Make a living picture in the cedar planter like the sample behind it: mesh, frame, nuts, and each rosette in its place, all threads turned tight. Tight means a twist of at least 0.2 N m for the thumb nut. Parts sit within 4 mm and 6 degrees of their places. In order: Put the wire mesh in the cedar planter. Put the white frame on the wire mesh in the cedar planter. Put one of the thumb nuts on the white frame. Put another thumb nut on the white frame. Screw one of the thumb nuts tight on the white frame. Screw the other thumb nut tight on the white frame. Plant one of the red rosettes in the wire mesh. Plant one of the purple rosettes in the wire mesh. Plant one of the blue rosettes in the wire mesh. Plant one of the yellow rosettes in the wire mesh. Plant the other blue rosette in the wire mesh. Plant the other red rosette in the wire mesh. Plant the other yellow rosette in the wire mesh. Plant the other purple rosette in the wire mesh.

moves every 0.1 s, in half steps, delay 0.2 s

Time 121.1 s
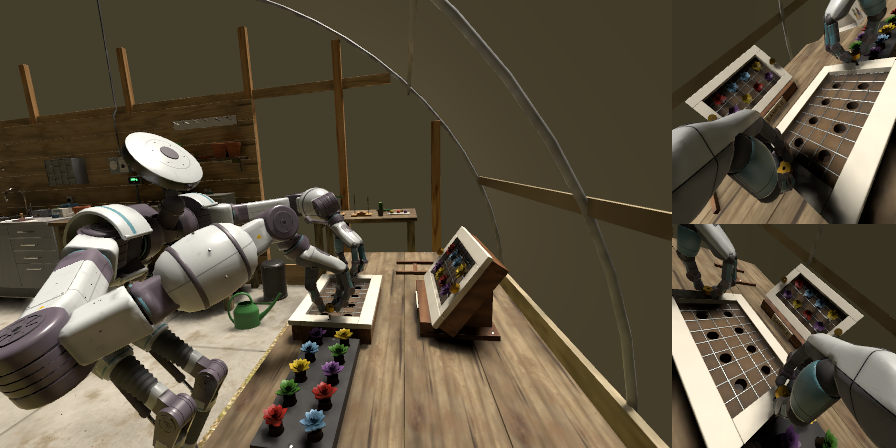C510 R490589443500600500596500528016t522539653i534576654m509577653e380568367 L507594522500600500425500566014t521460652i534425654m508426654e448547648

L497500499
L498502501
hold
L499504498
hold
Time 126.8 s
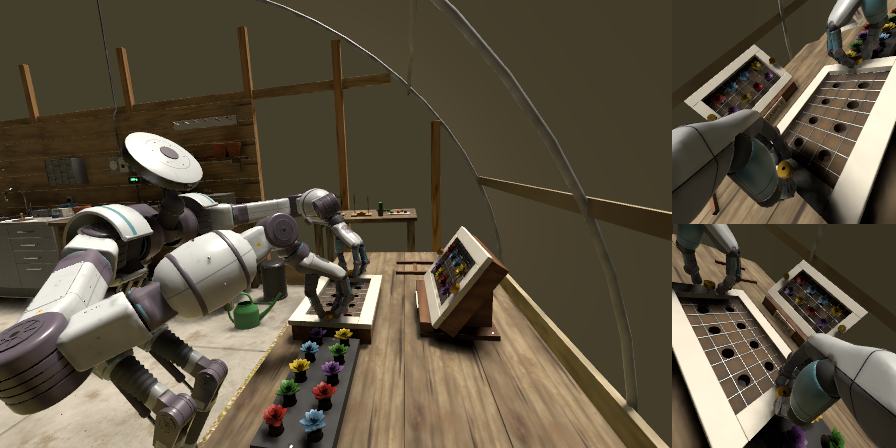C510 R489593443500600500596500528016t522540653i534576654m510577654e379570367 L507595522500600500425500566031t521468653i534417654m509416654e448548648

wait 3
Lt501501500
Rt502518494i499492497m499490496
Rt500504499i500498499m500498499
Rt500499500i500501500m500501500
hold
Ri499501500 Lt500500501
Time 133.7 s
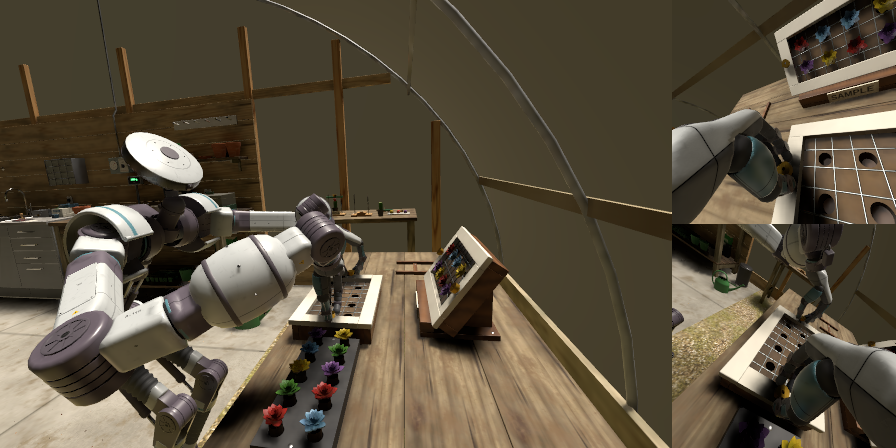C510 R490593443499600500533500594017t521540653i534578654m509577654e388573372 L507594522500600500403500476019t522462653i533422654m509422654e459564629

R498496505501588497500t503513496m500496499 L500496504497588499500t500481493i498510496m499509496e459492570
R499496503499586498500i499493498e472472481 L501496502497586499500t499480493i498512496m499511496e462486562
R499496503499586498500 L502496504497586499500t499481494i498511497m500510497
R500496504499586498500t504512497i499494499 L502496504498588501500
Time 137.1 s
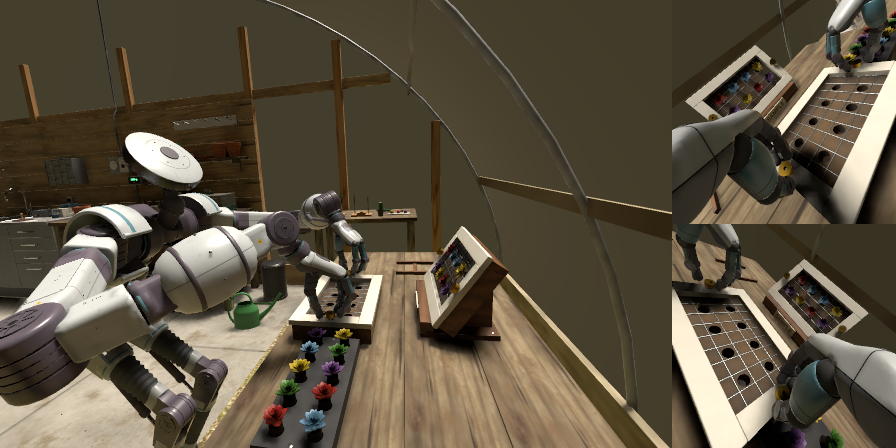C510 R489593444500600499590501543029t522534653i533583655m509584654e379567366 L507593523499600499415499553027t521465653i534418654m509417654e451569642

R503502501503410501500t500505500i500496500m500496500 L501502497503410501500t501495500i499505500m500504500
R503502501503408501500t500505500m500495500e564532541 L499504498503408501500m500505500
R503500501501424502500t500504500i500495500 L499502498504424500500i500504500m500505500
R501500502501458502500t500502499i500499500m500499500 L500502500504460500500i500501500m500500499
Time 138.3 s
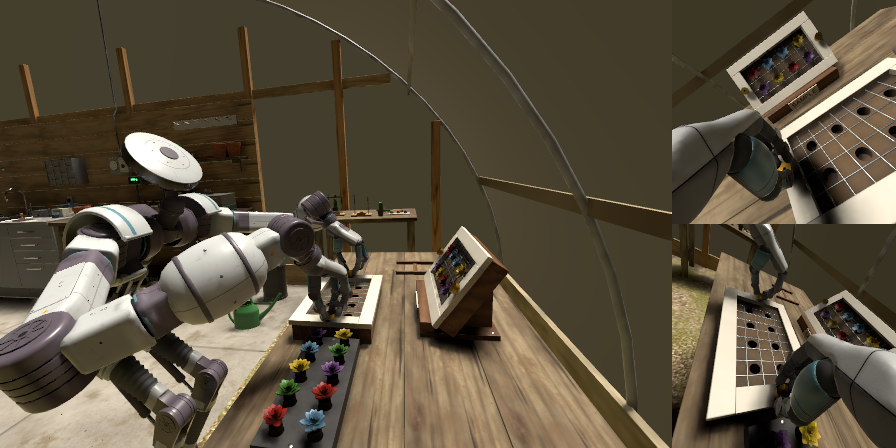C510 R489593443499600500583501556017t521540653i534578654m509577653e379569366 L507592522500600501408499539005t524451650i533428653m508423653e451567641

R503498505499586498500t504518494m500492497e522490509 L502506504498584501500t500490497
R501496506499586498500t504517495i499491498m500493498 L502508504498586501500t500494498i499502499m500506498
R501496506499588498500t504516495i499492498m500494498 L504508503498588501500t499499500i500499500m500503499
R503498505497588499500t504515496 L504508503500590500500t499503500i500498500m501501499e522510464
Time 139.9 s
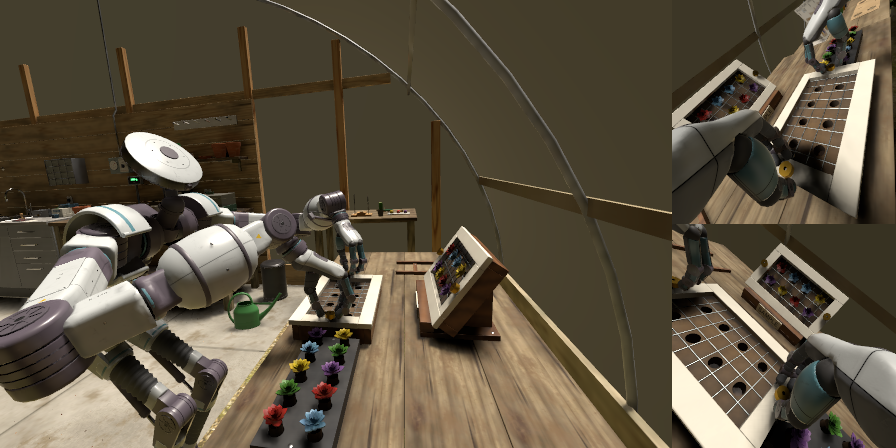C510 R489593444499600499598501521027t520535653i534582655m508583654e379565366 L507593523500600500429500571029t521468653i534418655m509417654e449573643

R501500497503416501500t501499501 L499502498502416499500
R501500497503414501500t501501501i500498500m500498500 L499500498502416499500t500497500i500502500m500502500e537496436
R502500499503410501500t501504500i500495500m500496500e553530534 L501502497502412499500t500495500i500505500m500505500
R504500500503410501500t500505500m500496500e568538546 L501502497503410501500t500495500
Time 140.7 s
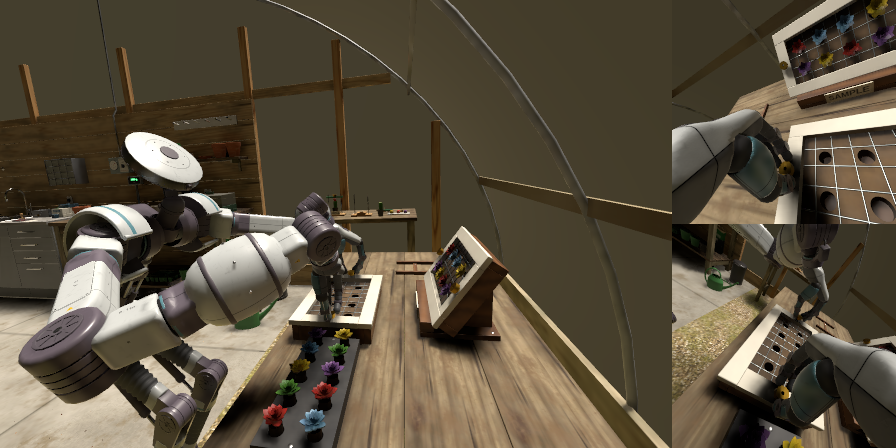C510 R490593443501600500523500597021t521537653i534579655m509579654e391572374 L507593522500600499406499466021t522463653i534421655m509421654e460573621

R497498504500590500500t503518494i499490497m500495498 L497498504500590500500t500488497e460492585
R497498504502590499500i498489497m500494498 L497498504499592498500t500487496i499507498m500508497
R497498504501588497500t503519494e460480475 L499498503497588499500t500486496e460486572
R497498504499586498500t503517495i498491497e476470483 L500498504498584501500i499508498m500509497
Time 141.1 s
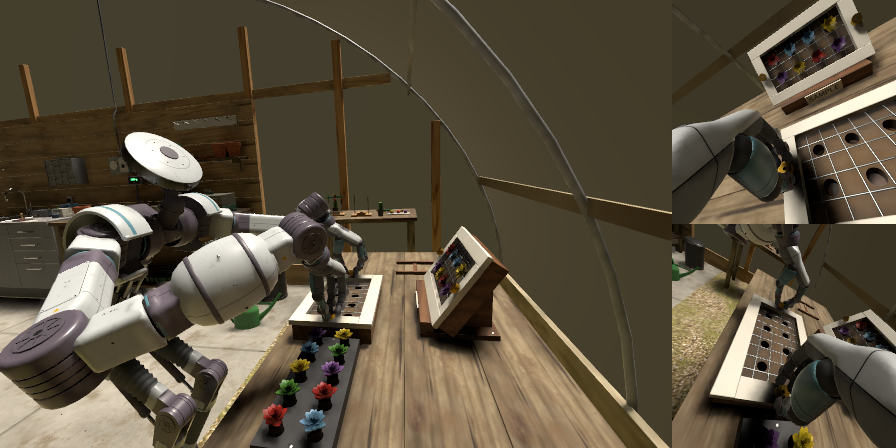C510 R490593443499600500566501575015t520540652i534577654m509575653e381570368 L507593522500600501401500514016t523459653i534423654m509422654e454572635

R497498504499582498500t503516496i499492498m500495499 L500496504498582501500
R500498504499582498500t503513496i499493498m500496498 L501498502496582502500t500488497i499507498m499508497
R500498504499584498500t503512497 L501498502496584502500t499491497i499506498m499507497e492502511
R500498504499586498500t503509498i499495499m500498499 L501498502497586499500t499492498i499505498m500506498
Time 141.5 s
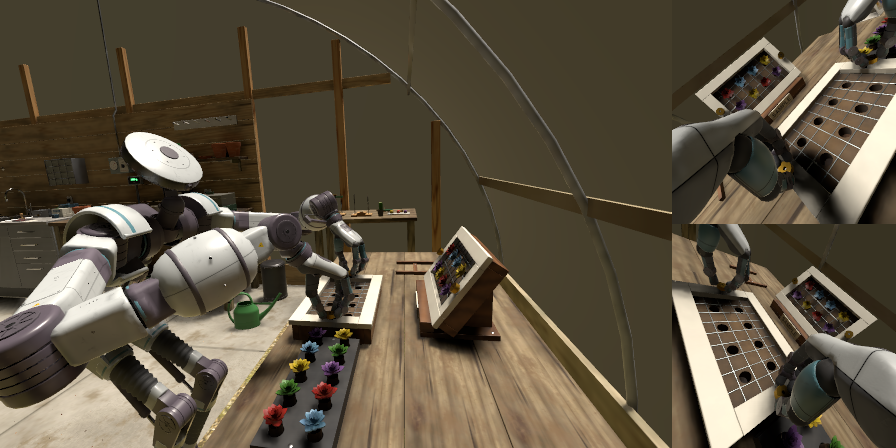C510 R489593443499600500597501524015t520540653i534577654m509575654e379566366 L507593523500600502428499569015t522458652i534423655m509422655e449571644

R500498504499588498500t503507499m500499500e562496533 L501498502497588499500t500495498i499503499m500504498
R501498506498588501500i499496499 L503500501498588501500t500496499
R501498506498584501500t503506499 L503500501499584503500
R502498504497554499500t504504499i499497499m500499500 L502500499499554503500t500494498m500505498e521518458
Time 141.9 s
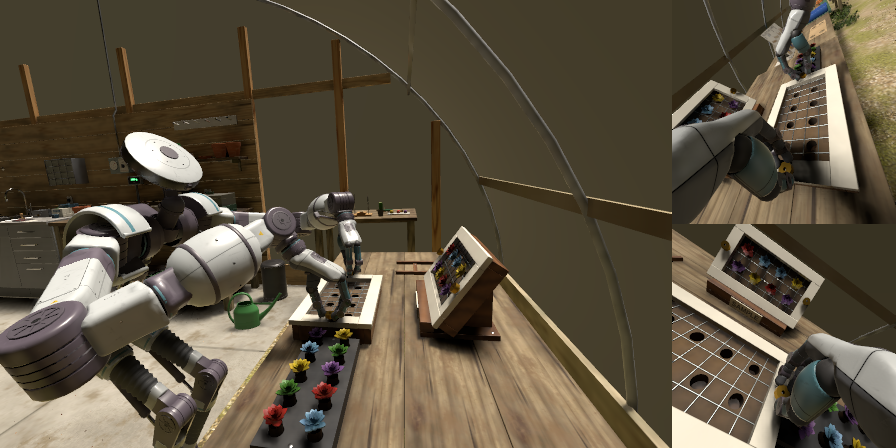C510 R489593444500600501592500461017t520540653i534578655m509576654e390567372 L507593523501600500483500599016t521459653i534424654m508422654e451572640

Rt504503499i499498499 L500500500500520500500t500491497i499504498m500505498
Rt503503500m500500499 Lt499491498i499503499
R499498503498500501500 Lt499494498i500503499m500503499
Rt501504499m500499499 Lt499499500i500501500m501502500
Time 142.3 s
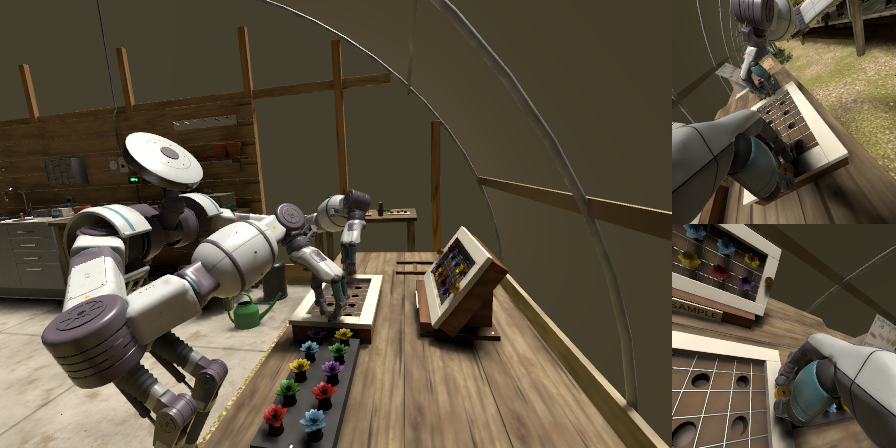C510 R490593444501600500576500435018t521539653i534578655m509577654e397567376 L507593523500600499515501599014t522459652i533425654m508423653e454574634

Rt501503499
Rt500501500i500499500m500499500 Lt500499500i499500500m500501500
R501500502500492500500t500499500i500501500m500500501 L500506500501492502500t500499500m499500500
R500500500501460502500t500499500m500501500e465490475 L500506500501460502500t500500499i500499500m499499500
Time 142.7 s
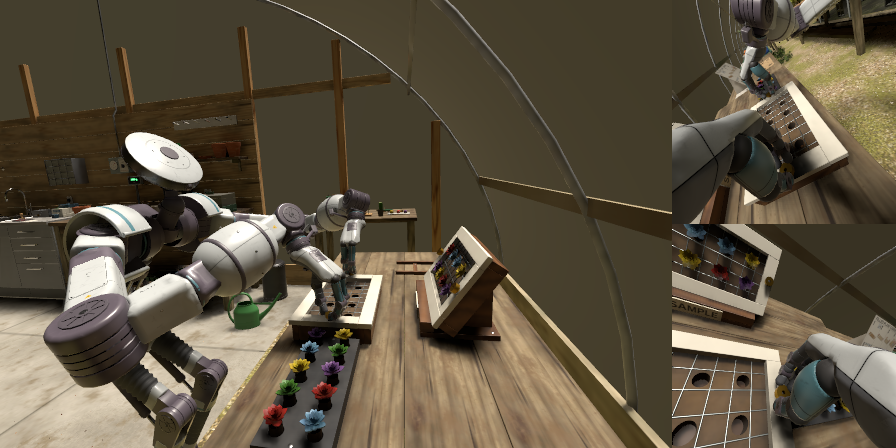C510 R489593444500600500576500435018t522539653i534578655m509578654e397567376 L507592523500600500515500599014t521459652i533425654m509423654e454574634

R499500498501426502500t500499500i500501500 L498506501500426500500i500498500m500498500
R498498496500412500500t500498500i500502500m500501499e428492456 L496504502500410500500t500501500
R499500498502410499500t500497500i500504500m500503500e429484458 L498504501500408500500t500503500i500496500m500496499e478504531
R502500499504410498500t500496500m500504500 L500504500499410498500t501504500i500496500m500497499
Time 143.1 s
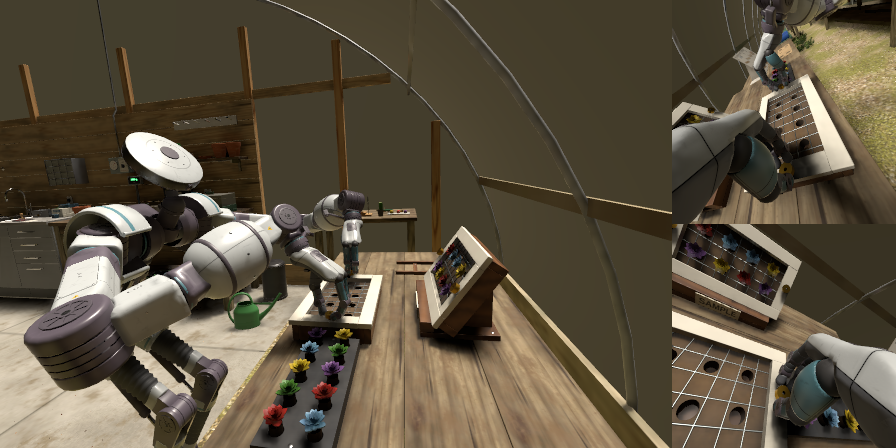C510 R489593444499600499594501465021t522538654i534579655m509579654e387566370 L507593523499600500479500598017t521460652i533423654m508422654e450573642

R503500496504412498500i500502500m500504500 L502504499499412498500t501502500m500497499
R502502495503416501500t500497500m500501500e473504487 L501500497499414498500m500499500
R502500495503416501500t500499500 L498498496500416500500m500501500
R503500496503416501500 L499500498502416499500i500501500m500502501
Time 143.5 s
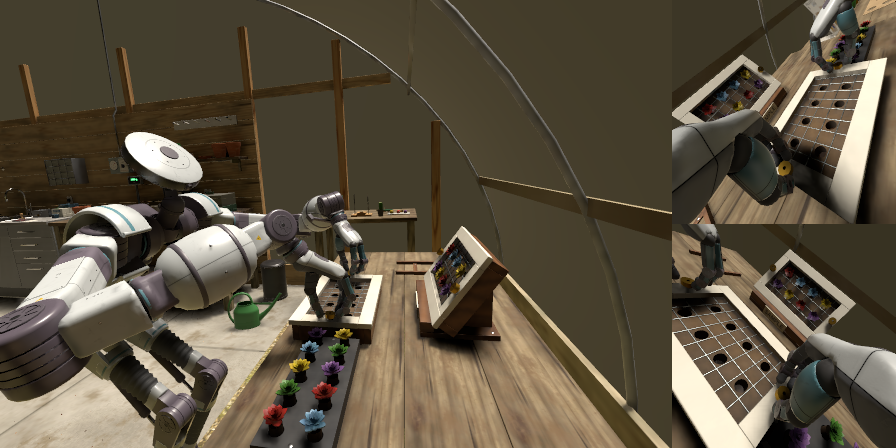C510 R489593444500600499596500529029t521534654i534583655m509584654e378564366 L507593523499600500424499565024t522463652i533419654m508418653e450574642

R502502499503416501500t500502500i500499500 L502502499502416499500t500503501i501497501m501498501
R502502499503414501500t500506500i500496500m500497501 L502500499502412499500t500499501m501500501e539498431
R502500499501410502500i500495500m500496501e563532540 L501500497502408499500t500498501m500504501
R503500501501422502500i500495500m500495500 L501498497504422498500t500496500i500499500m500504500
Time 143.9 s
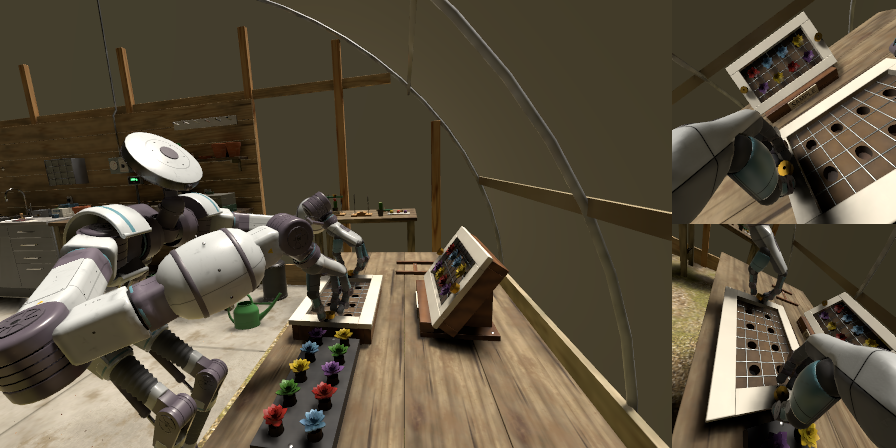C510 R490593443500600499561500579028t521534654i534583655m509583654e383567368 L507593522499600499400499510026t522464653i533418654m509418654e456574631

R503504501501456502500t500503499i500498500m500498499 L501500497504456498500m500505500
R501500502501500502500t500509497i499497499m500497498 L500500500504500498500t500494499i499505500m500502499
R496498502499550503500t501510497 L499498503502548499500t502482495i499510498m500507497
R496498502498582501500t501512497i499495498m500497499 L499498503500582500500t503472490i498515496m499512495e465490581
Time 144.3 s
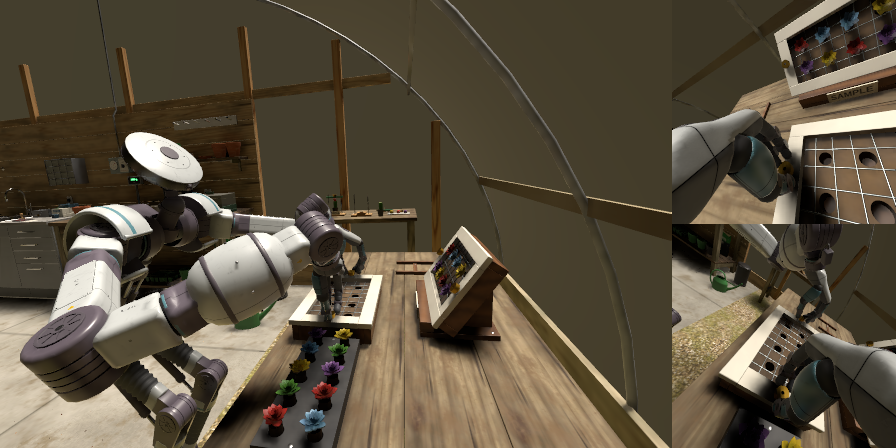C510 R490593443501600500523499597020t522538654i534578655m509578654e391571373 L507593522500600499406500467022t521462653i534416655m509422655e460575621

R497498504500592500500t503516496i499493498m500495498 L499498503500592500500m499512495
R497498504501590497500t504519494i499491497m500493497 L500498504499590498500t502476491e459492575
R499498503501586497500m500493497e468474481 L502498504497588499500t500480493i499509497m500510495e463484568
R499498503499584498500t504518495m500494498 L502498504496584500500t500482494i499508498m500509496
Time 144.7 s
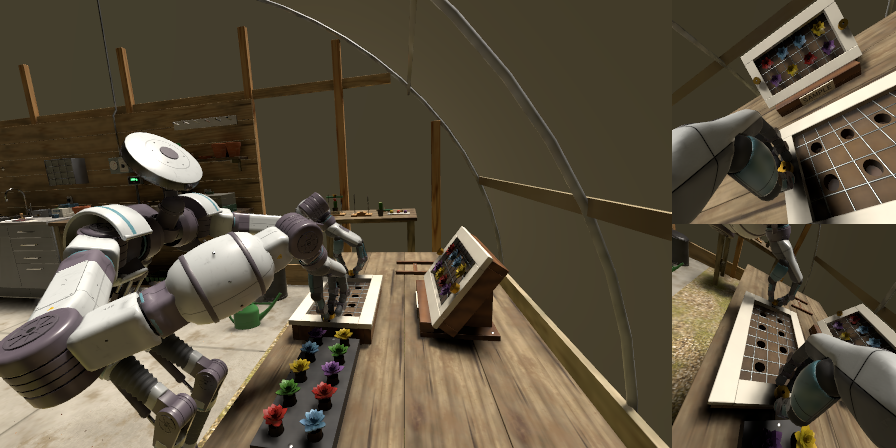C510 R490593443499600500572501570017t520539653i534577654m509577653e380569367 L507593522500600502403499522014t523457652i533422654m508423654e453573637

R500496504499582498500t504516495i498493498e504482498 L503498501496582500500t499483494i499507498
R500496504499582498500t505515496 L503498501498582501500t499485495m500508497
R500498504499586498500m500495498 L502496499498584501500t499486495i499506498
R502498504499588498500t505513496i499494498 L502496499498586501500t499487496m500507497e507506487
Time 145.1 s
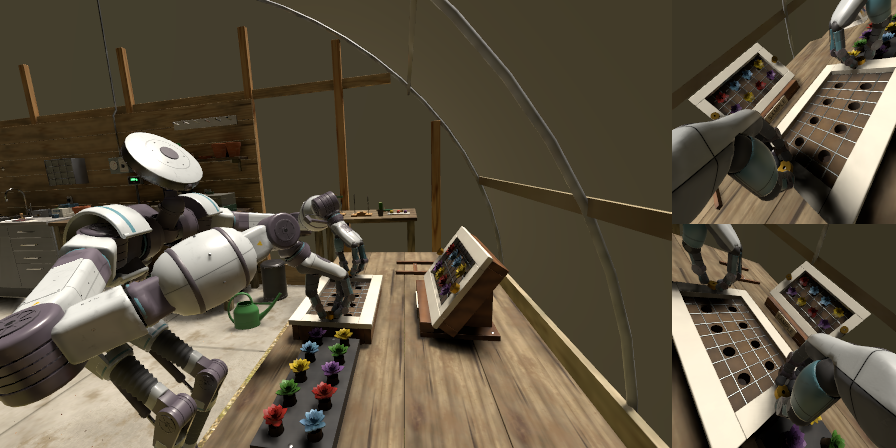C510 R489593443499600500599501517016t519540653i534577654m509576653e380565366 L507593523500600501433499574015t523458652i533422654m508423654e449572644

R502498504499588498500t504512497m500496499 L502498499498588501500t499487496i499505499
R500496504497590499500t504512497e577498546 L502496499498590501500
R502496504498572501500t502506498i499497499m500498499 L502498499498570501500t499493498i500502499m500504499e525518451
R502498504t500499500i499500500m500499500 Lt500499500i500500499m500500501
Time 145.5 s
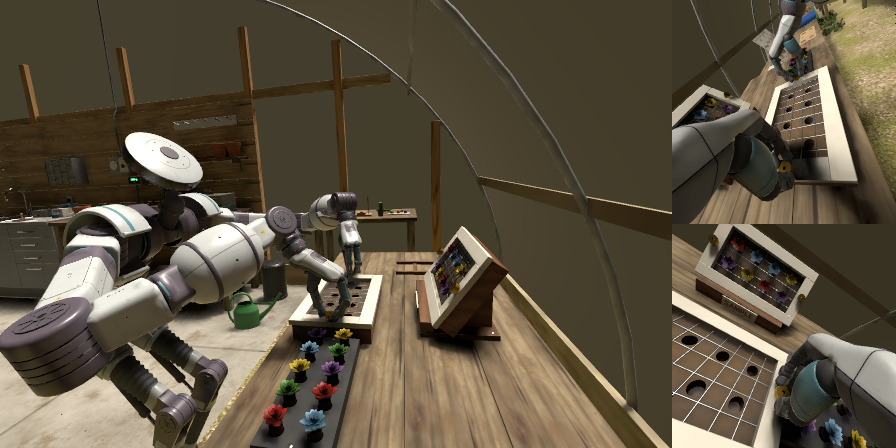C510 R489593444500600501589500455016t520540653i534577654m509577653e392566373 L507593523500600501491499600015t522458653i533422654m508423654e452573638

R500498500497488499500i500501500m500500499 L497498499500486500500t500501500i500499500m500499500
R497498499497444499500t500499500i500501500m500500499 L496498497500442500500
R497498499498416501500i500501500m500501500e434494459 L497500499501416502500t500500499i500499500m500498499
R499500498500408500500t500499500i500502500m500501500e428484456 L497500499500410500500i500499500e476498537
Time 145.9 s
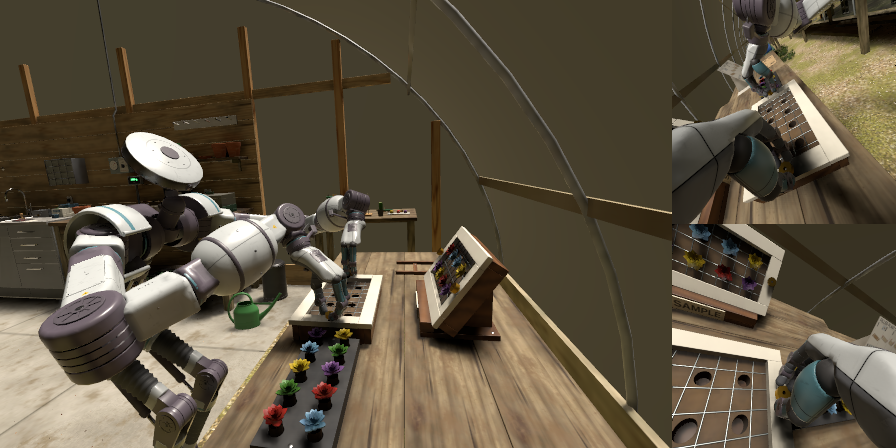C510 R490593444500600500583500444019t520538653i533578654m509578653e392565373 L508593523500600500502500600019t522461653i534421654m508422654e452575638

R501500497503408501500t500497500i500504500m500503500 L497500499500410500500t501501500i500497500m500497500
R501502497503412501500t500497500i500503500m500503500e451490474 L497500499499412498500t501502500m500497500
R501502497504414500500 L500500500499414498500t500502500i500499500
R501500497504416500500t501498500 L499500498499414498500t500503500
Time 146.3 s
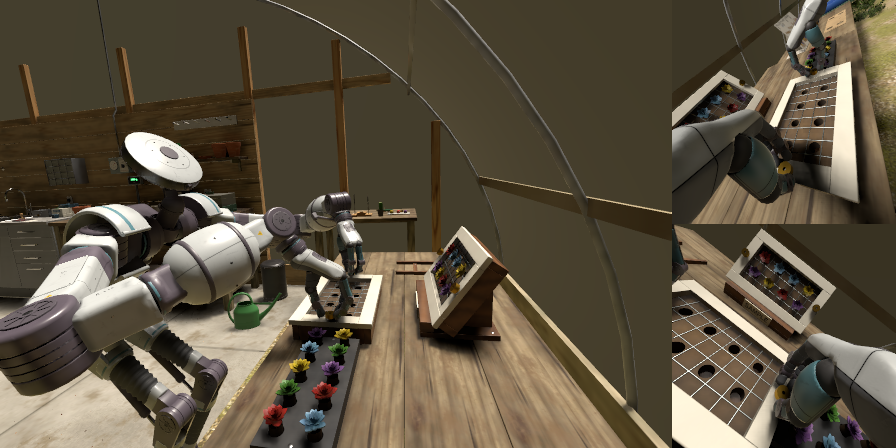C510 R489593444499600499600501507024t520536653i533581654m509580653e380563366 L507593523499600500441499581022t523462653i534419654m508419654e449574643

R503500496503418501500 L501500497500416500500t499503500
R503502496503418501500 L501500497502416499500
R502502499503416501500t501502501i500499501m500499501 L501502497502414499500t499499501i500500501m501501501
R502500499503410501500t500504501i500496501m500497501 L501500497502410499500t499497501i500503501m501504501
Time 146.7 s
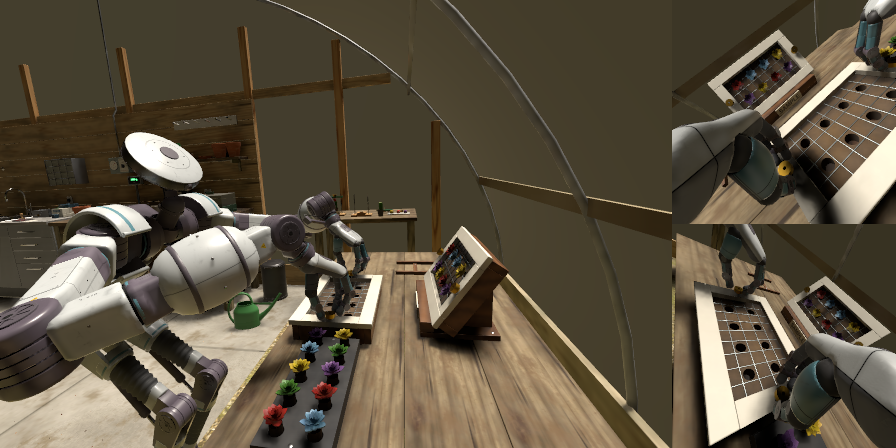C510 R490593443500600499578501562027t521534653i533582654m509582654e380565366 L507593523499600499405499532027t522465653i534418654m508417654e453574636

R502502499501410502500t500505500i500495500m500496500 L501500497503410501500t499496500e541496414
R503500501501436502500t500503499i500498499m500499499 L502500499504438500500t500499500i500501500m500501500
R501500502501476502500t501510497i500495498m500496498 Lt501491498i499504499m500504498
R496500502499526503500t501515496i499493498m500494498 L498500501502524499500t502483495i499508497m499507496
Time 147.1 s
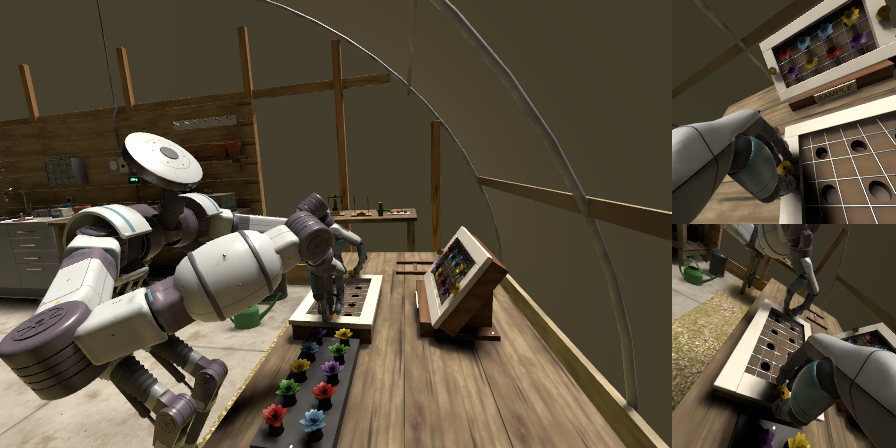C510 R490593443501600500527500596021t521537654i533578655m509579654e390568372 L507593522499600498404499471022t521462653i534420655m509420655e460575621

R496498502498568501500t502522493i499489497m500491497 L496498502502566499500t502477492i499511496m499510495e474490567
R497498504500586500500t503525492i498487496m500491497 L498498505499586498500t502479493i499509497m499509496
R497498504500588500500t504524492 L500496504499588498500t502478492i498511497m500511496
R499498503500586500500t505520494i498491497m500493498 L502496504497586499500t502477492i498512496e462488571
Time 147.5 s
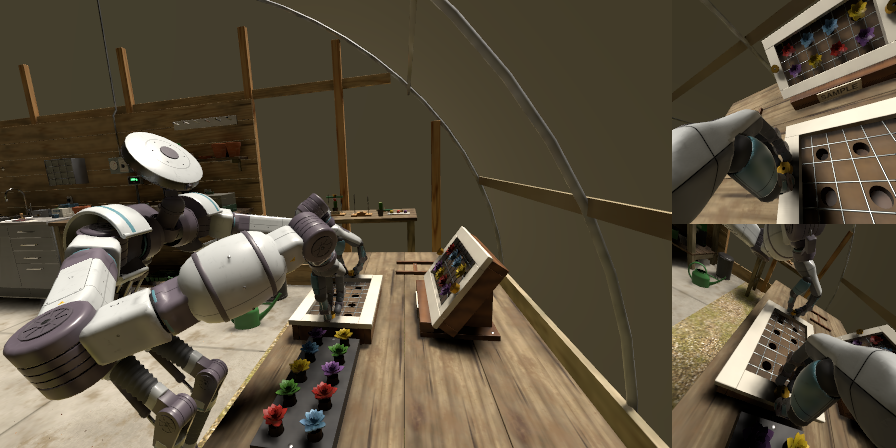C510 R490593443500600499551501586015t520540653i534577654m509576653e383567368 L507593522500600501400500496017t522459652i534422654m508422654e456573631

R499498503501584497500t506517495i498492498m500494498 L502496504497584499500t501478492e467480562
R499498503501584497500t505514496i498494498m500496498 L502496504497584499500t501478493i498511497
R499498503499584498500t505511497i499495499m500497499 L502496504497584499500t501480493i498510497
R500498504499586498500t504509498i499496499m500498499 L502496504498586501500t501481494m499510496
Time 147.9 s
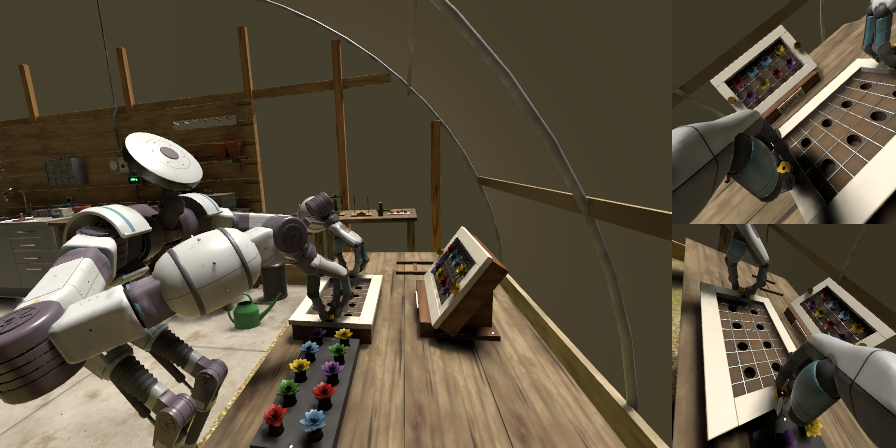C510 R489593443499600500592501540015t519540653i534577654m509576653e378564365 L507594522500600501417499555016t522459652i534423654m509422654e450571643

R500498504499586498500t504507498m500498499e545496522 L503496501498586501500t501483494i499509497
R500498504497588499500t504506499i499497499m500499500 L503496501498588501500t500485495i499508497m500509496
R500498504498590501500 L503496501498590501500i499508498m500508497e522506464
R500498504498586501500i499496499 L503496501498586501500t500485496i499507498
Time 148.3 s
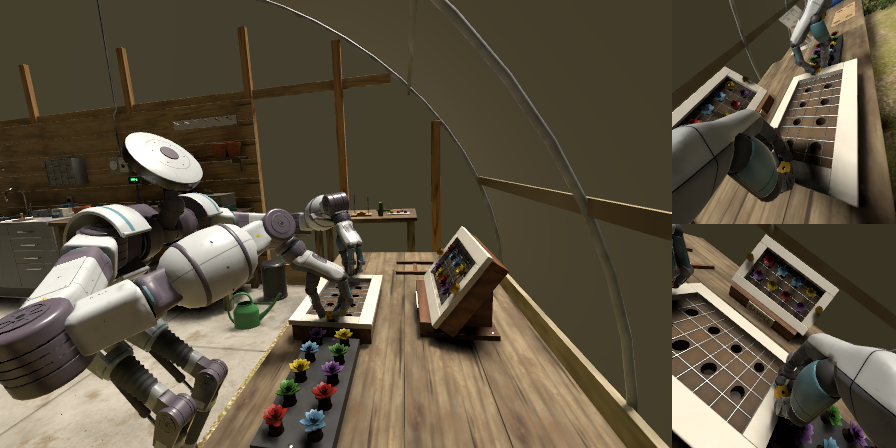C510 R489593443500600501598500479017t521540653i534577655m509577653e386564369 L507594523500600501465499594016t522459652i534423654m509422654e450573642

R502498504497558499500m500498499 L502496499498556501500e521516458
Ri499497499 L499496498498522501500t500486496
R498498501t502505499 Lm500507497
L499496498t500487496i499506498m500506498
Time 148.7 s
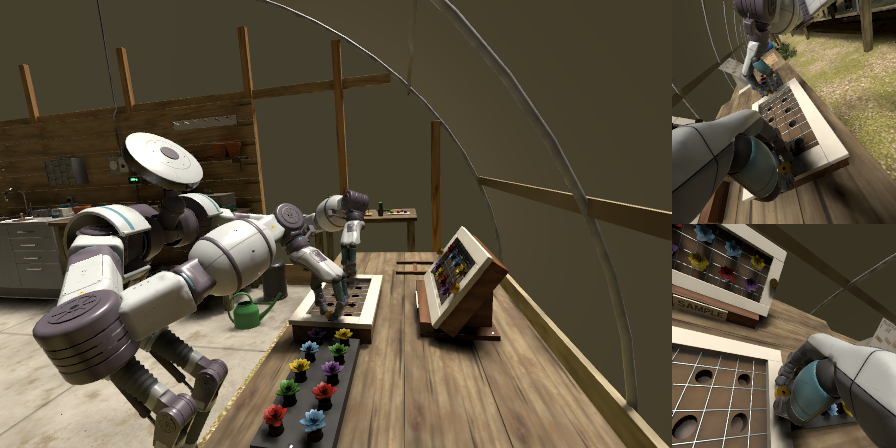C510 R490593444500600501576500435017t521540653i534576654m509577654e396565375 L507594523500600500514500599017t522460653i534423654m509422654e454575634

Rt502503499i500498499m500498499 Lt500490497i499504499m500505498
Rt500501500i500499500m500499500 Lt500496499i500502499m500502499
R500500500500496500500t500499500i500500501m500501500 L498498501500494500500t500501500i500499500m499500500
R500500500500464500500i500501500e469492480 L498498501500464500500m500499500
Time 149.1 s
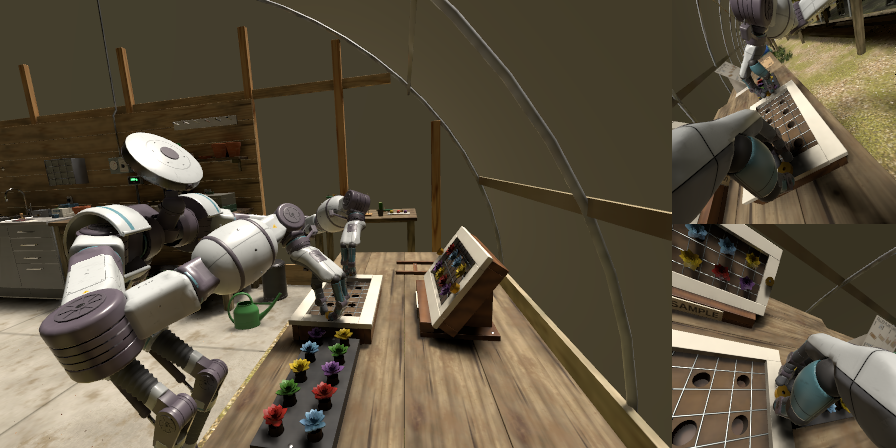C510 R490593444500600500576500435018t522539653i534577654m509578654e396565376 L507593523500600500514500599018t522461653i534423654m509422654e454575634

R500500500500430500500t500499500m500501500 L498498501500430500500i500499500
R497498499500412500500t500499500i500502500m500501500 L496498500500412500500t500501500i500499500m500499500
R498500496500408500500t500498500i500503500m500503500e430484459 L497500499500408500500t500502500i500497500m500498500e478502531
R500500496502410499500t500496500i500504500m500504500 L499502498500410500500t500503500m500497499
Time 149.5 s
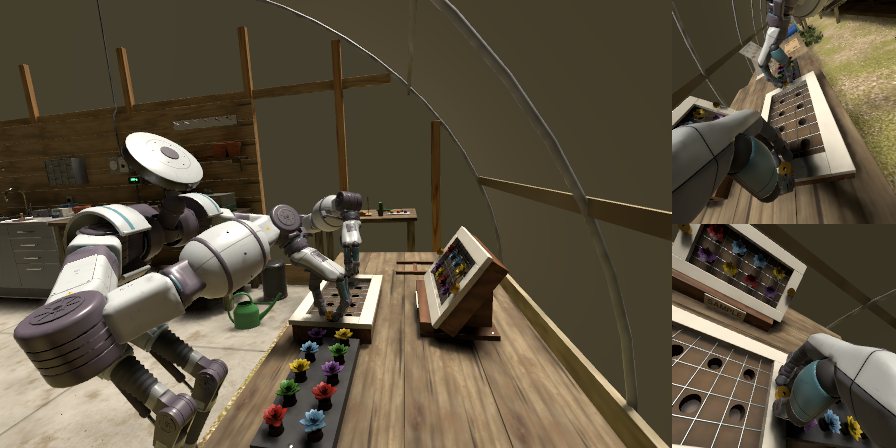C510 R489593444499600499596500472021t522538653i534579655m509580654e387564370 L507593523500600501472499596021t522462653i534422654m509419655e450574641

R503500496504412500500 L500502500499412498500
R503502496504414500500m500501500e473502487 L500502500499414498500t500503500i500499500m500499500
R503500496503416501500t500499500 L499502498499416498500i500499500
R501498497503418501500 L501500497500418500500
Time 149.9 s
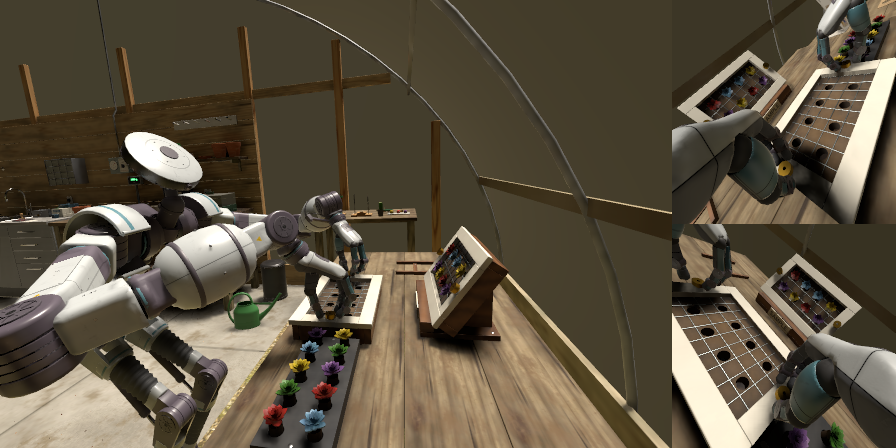C510 R490593444500600499594501535028t522534653i534582655m509583654e378562365 L507593523499600500420500560027t521465653i534419654m509417654e449574642

R502500499503418501500t500501500i500499500 L502498499502418499500
R504500498503414501500t500505500i500496500m500496500 L502502499503414501500t500496500i500503500m500503500e539496431
R504502498503410501500t500506500i500495500m500495500 L501502497503408501500m500505500
R502500499501418502500i500495500m500495500 L501500497502418499500t500496500i500504500e538498416
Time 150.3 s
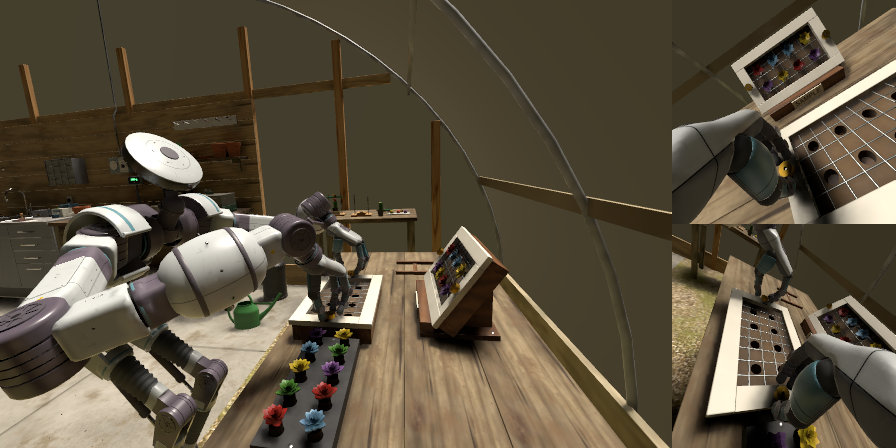C510 R490593443500600499556500583026t522535653i534581655m509582654e383565368 L507593522499600499400499503027t521466653i534419654m509418654e456575631

R501500502501450502500t500504499i499498500m500499500e543514527 L501502497504452498500t500499500i499500500m500501500
R501498502501494502500t500510497i499495498m500497498 L500500500504494500500t501492498i499503499m500503498
R496500502499544503500t501515495i499493497m500496497 L497500504503542501500t502482495i499507498m500508497
R496498502498578501500t501512496i499495498m500497498 L497498504502578499500e468490577
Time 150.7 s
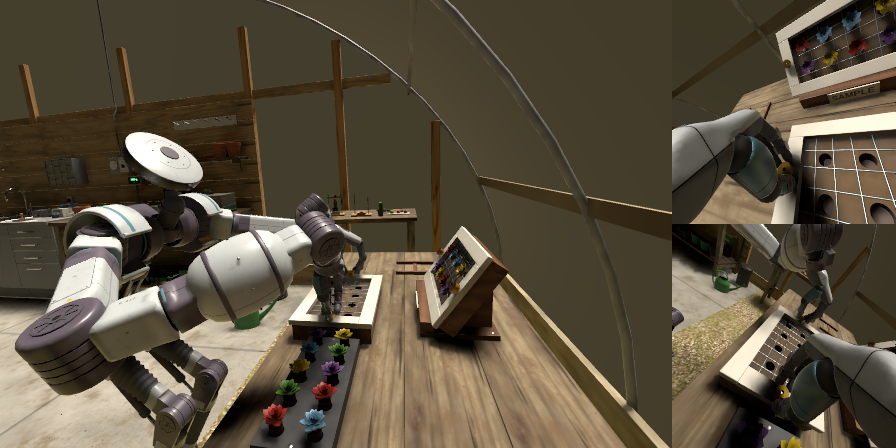C510 R490593443500600500524500597019t522538653i534578655m509578654e390567372 L507593522500600499405500468020t522462653i533422654m509421654e460575621

R497498504499588498500t502511497i499494498m500497499 L498498505499590498500i499506498m500507497
R497498504501586497500t503517496i498491498m499494499 L500498504497588499500t500484495i499507498m499508497
R497498504502584499500t504523493i498488497m499491497e466480482 L501498502498584501500t500482494i498510497m499511496e463484568
R499498503501584497500t505524492 L501498502497584499500t500481493
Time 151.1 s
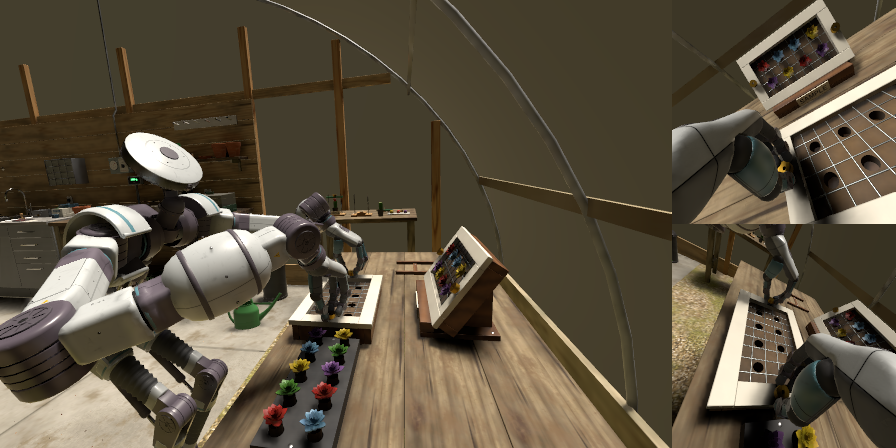C510 R490593443499600500574501567017t520539653i534577654m509577653e380565366 L507593522500600501404500527015t523458652i534423654m509422654e453574636

R499498503499584498500t505521493i498490497m500493497 L502498504497584499500m500511496e474490542
R500498504499584498500t504515496i499493498m500497499 L502500504498584501500t499483495i499508498m500509497
R501498506499586498500t504512497i499494498m500498499 L501500502498584501500t499486495i499508498
R500498504499586498500t504510498i499495499m501499500e551494526 L501500502496586502500t499488496i499507498m500508497
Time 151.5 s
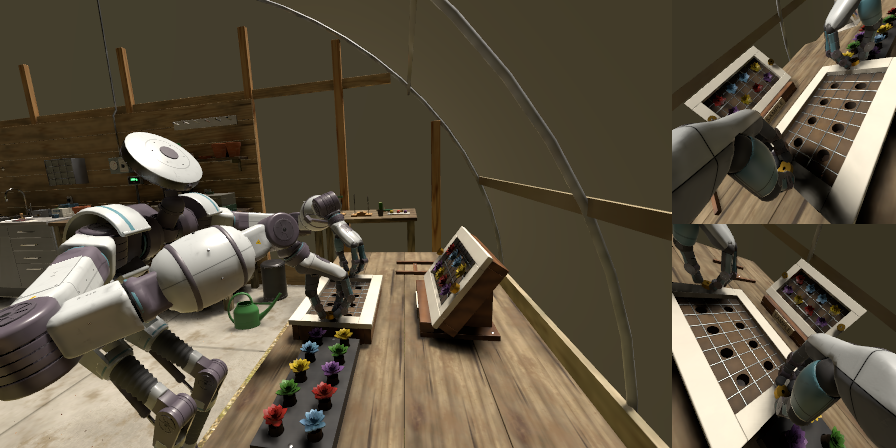C510 R489593443500600500599500512016t520540653i534577655m508576653e379563366 L507593523500600502437499577014t523458652i533424654m508422654e449571644

R501498506498588501500t504508498i499496499 L503500501498588501500t499490497i499505499m500506498
R501498506498590501500t505508498m500499500 L503500501498590501500t500491498i499504499
R502498504498576501500t502505499i499497499 L502500499498576501500t500494498i500502499m500504498
R501498502496542502500t499500500i500500499m500498499 L502500499500540500500t500499500i500501500m500501500e517514467
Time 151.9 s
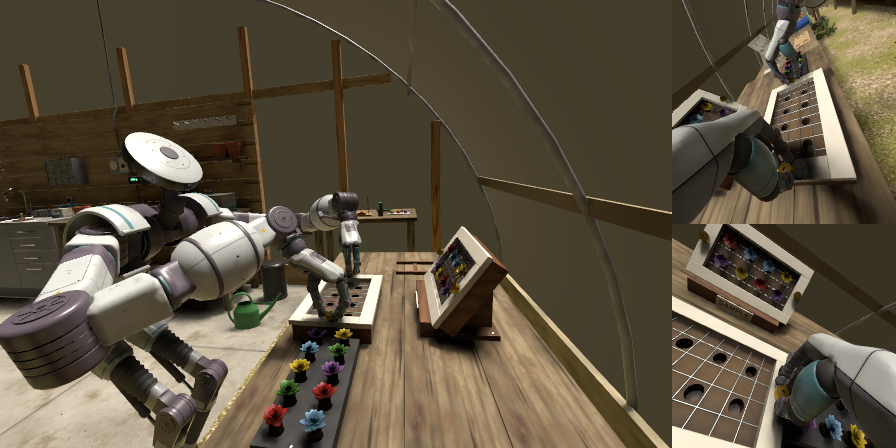C510 R489593444500600501587500450017t521540653i534577655m509578654e391563372 L507593523500600500496500600015t522459652i534424654m508422655e452574638

R500498500496498502500t498499500i500501500m500499499e506490504 L499500498502496499500t500500499i500499500m500499500
R499500498498452501500t499499500i500502500m500500499e459490472 L497500499503450501500t499500500
R499500498500420500500t500499500 L498500501501420502500i500499500m500498500
R499500498500408500500t500499500i500502500m500501500e426494457 L497500499500410500500t500500499i500499500m500498500
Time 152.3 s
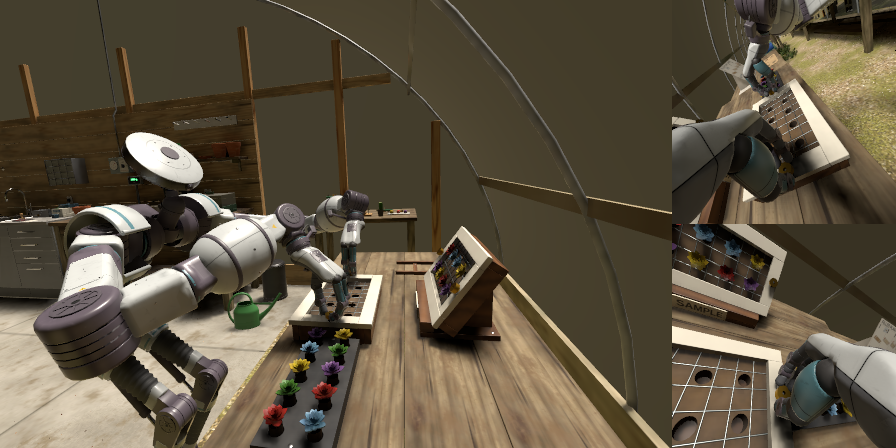C510 R490593444500600500585500447019t520538653i534578654m508578654e392562373 L507593523500600500498500600018t522461653i534423654m508421655e452575637

R499500498500408500500t500496500i500504500m500504500e433484462 L500502500499408498500t501503500i500496500m500496500e481504525
R501500497502410499500t499495499i500504500m500505500 L500502500499410498500i500495500m500496500
R503500496503414501500t500496500m500503500 L500502500499414498500i500497500m500498500
R503500496503416501500t501498500 L499500498499416498500t500503500
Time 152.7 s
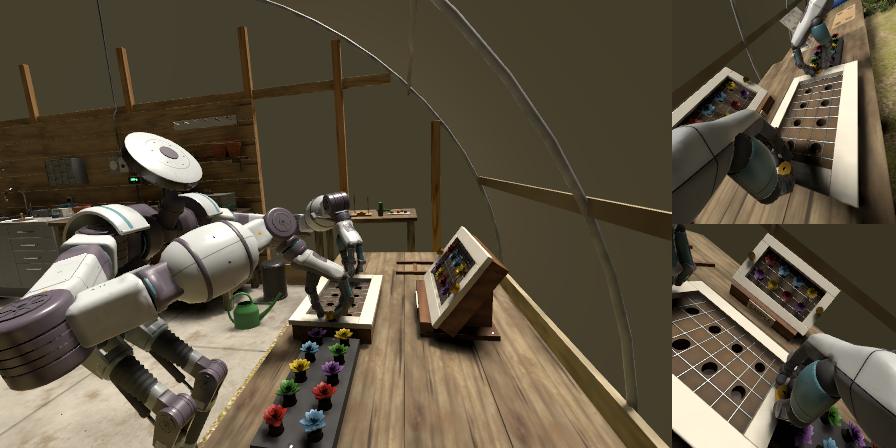C510 R489593444500600499599501511027t520535653i534582654m508582653e380560366 L507593523499600500437499578024t522463653i534419654m508417655e449575643

R501500497504416500500m501499500e497506499 L499500498500416500500
R501502497503416501500m501499501 L501500497502416499500
R504500498503416501500t501502500i500499500m500501501 L501500497502416499500t500499501m501502500
R504502498503412501500t501505500i500496500m500497501 L501500497502412499500t500497501i500504501m501506500e541496425
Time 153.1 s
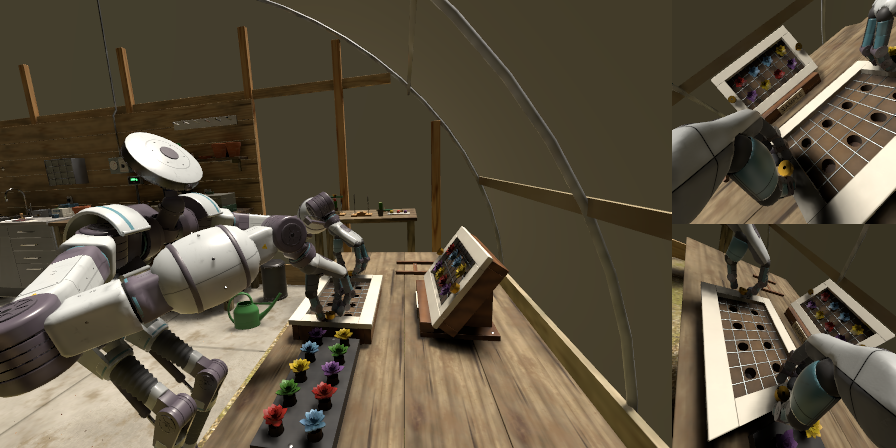C510 R490593443500600499575501566030t520533653i534583654m509582654e379562365 L507593523499600499404499528028t522466653i534418654m508417655e453575637

R503502501501408502500m500495500 L501500497503408501500t500496500i500504500
R503500501501430502500t500504500i500495500 L501498497504430500500t500496500i500505500m500504500e533494429
R501502502501466502500i500499500m500498500e531514520 L502500499504466498500t500493498i499503499m499503498
R498500501501514502500t501512497i499495499m500496498 L499498503504514498500t501486496i499506498m499507497
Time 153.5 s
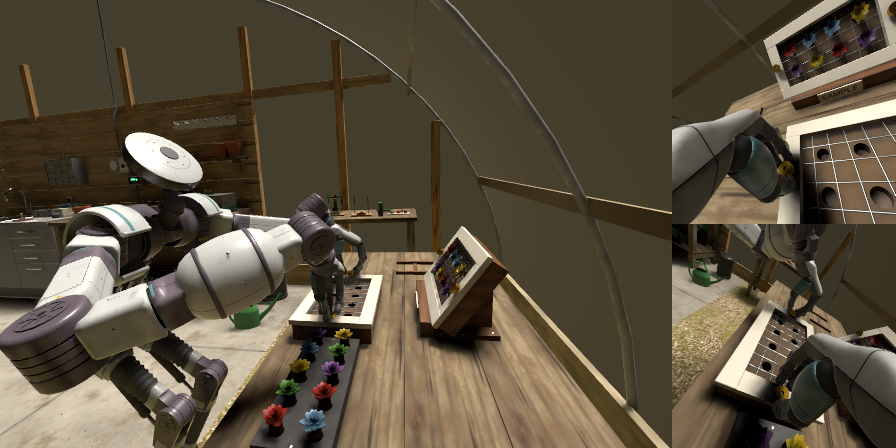C510 R490593443501600500525500597022t521536653i534579654m509578654e390565371 L507593522499600499405499469020t522462653i534421655m509421655e460575622

R496500502498560501500t502521493i498490497m499491496 L497498504502560499500t502483495i499506498m499507497
R496498502498584501500t503523493i498489497m499491496 L497498504502586499500m500507497e463490582
R496496505500588500500t504522493i498488496m499491497 L498498505499588498500t500484495i499506498m500507497
R497496504501586497500 L502498504497586499500t499486496e462490571
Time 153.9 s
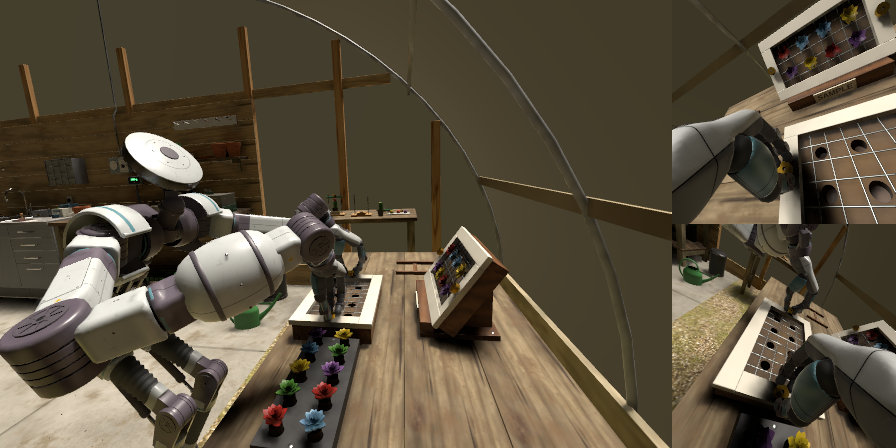C510 R490593443499600499555501583016t519540652i534578654m508575653e384565368 L507594522500600501400500501016t523459652i534423654m508423654e456574630

R497498504501584497500t505519494i498489497m500494498 L501496502498584501500t499487496e468480561
R498498505501584497500t505517495i499491497m500496498 L501496502497584499500
R498498505499584498500t505514496i499493498m500497499e508486503 L501496502497584499500t498488496i499505498m500506497
R498496505499584498500t505512497m500498499 L501496502496586500500
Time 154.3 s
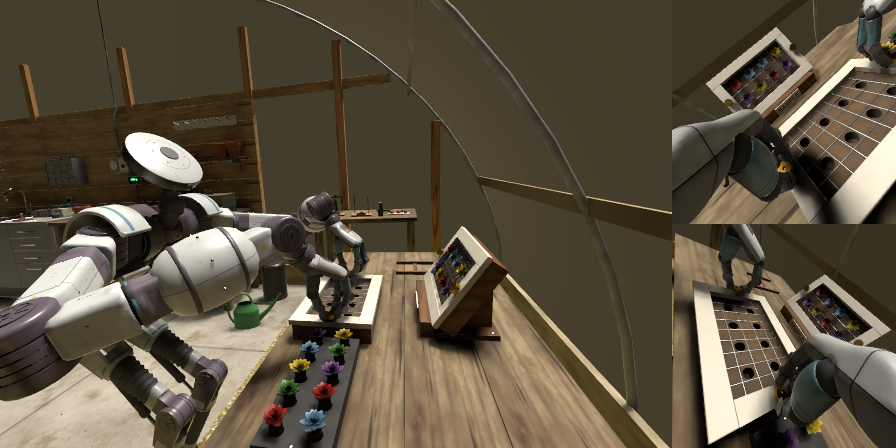C510 R490593443499600500593501536015t519540652i534577654m508574653e378562365 L507594523500600502419499559015t523459653i534423654m508423654e450571642

R501496506499586498500t505511497i498494498 L503496501498586501500t498489497m500506498
R501498506499588498500t505510497e557496529 L503496501498586501500t499487496i499506499
R501498506499590498500m501498499 L502496499498588501500t499486495i498506498m500507497
R501496506498588501500 L502496499498588501500
